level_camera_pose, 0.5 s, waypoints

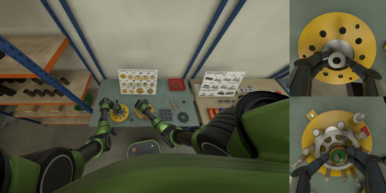R -6 955 396, -1 100 -2, -50 -2 -87, 37, tips 0 -27 144, 12 27 147, -12 27 147. L -263 952 355, 0 100 0, 100 0 1, 30, tips 0 23 144, 12 -25 146, -12 -24 146. Base. Head -11 60. Camera 1827, 0 87 50, 100 0 0
R498739349499600498450498413037t500500500i500500500m500500500 L434738339500600500600500501030t500500500i500500500m500500500 B500500500 E500500

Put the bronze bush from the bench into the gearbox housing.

R499735349499600498450498413047t500494501i500505500m500505500 L434738339500600500600500501015t500468484i500529488m500529488
